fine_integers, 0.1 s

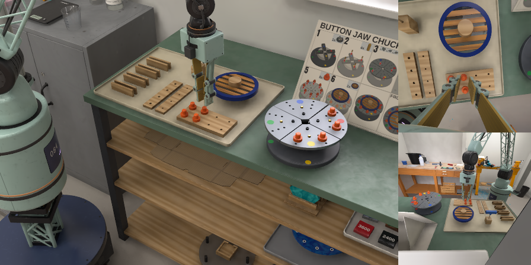R 679 65 89, 1 -1 -100, 70 -71 2, 26. Base. Camera 778 -1314 1025, -7 78 -62, 100 6 -4
67932,6531,8934,28936,11795,130,2638,0,0,0

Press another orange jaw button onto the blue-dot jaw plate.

67703,6692,6088,29084,11849,10,2637,18,-13,0
